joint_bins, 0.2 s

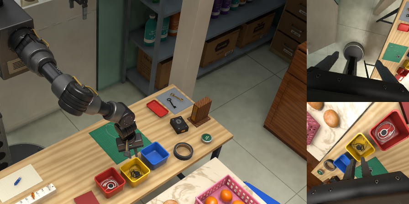R joints 41 101 -80 96 -39 1 -154, 281 -716 173, 21 -8 -98, -86 46 -22, 18. L joints 147 -8 -134 101 -27 46 -157, 457 -3 475, 0 0 -100, 0 -100 0, 110. Torso joints 873. Camera -514 -1579 1673, 51 50 -70, 76 -64 10

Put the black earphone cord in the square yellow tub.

done
